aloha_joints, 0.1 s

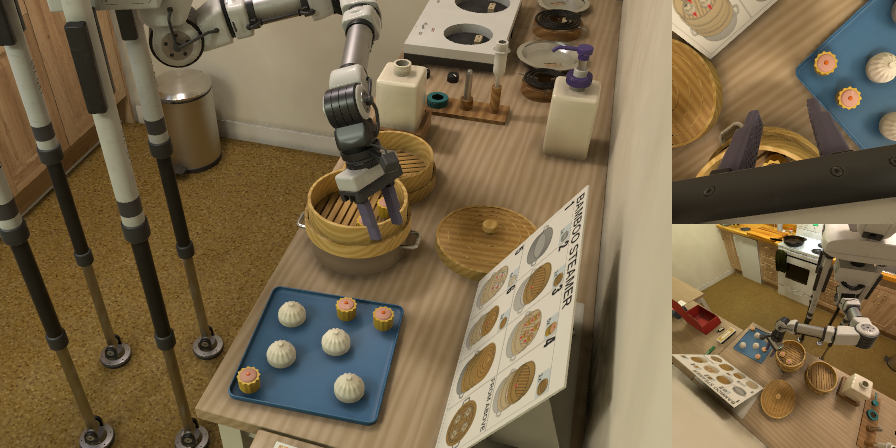R joints -9 102 96 111 101 67 -60, 630 -396 158, 28 -29 -92, -72 -70 0, 46. Torso joints 667. Base. Camera 537 -1369 972, 0 77 -64, 100 -3 -3
[-0.165, 1.784, 1.679, 1.931, 1.762, 1.169, -1.045, 0.42, 0.667, 0.000, 0.000, 0.000]

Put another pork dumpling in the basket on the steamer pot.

[-0.029, 1.728, 1.708, 1.780, 1.734, 1.138, -0.872, 0.42, 0.667, 0.000, 0.000, 0.000]
